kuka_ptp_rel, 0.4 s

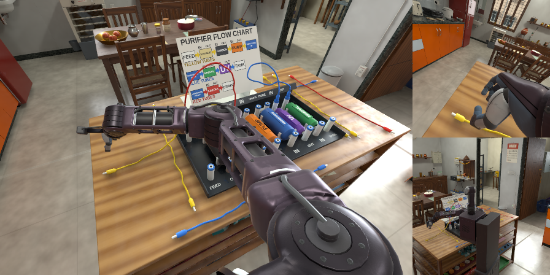R joints 71 31 -78 80 44 -58 84, 649 -80 145, 12 38 -92, 94 -33 -1, 15, tips 14 20 90, 14 59 92, 5 37 62, -8 34 55, -17 33 50. Torso joints 752. Base. Head -41 46. Camera 113 -55 614, 53 -45 -72, -65 -76 0

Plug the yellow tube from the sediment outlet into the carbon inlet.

PTP_REL {A1 -5.93, A2 -2.99, A3 -2.04, A4 -7.48, A5 -5.20, A6 7.90, A7 1.82}
GRIP(14.6)
SET_torso({t1 1.6})
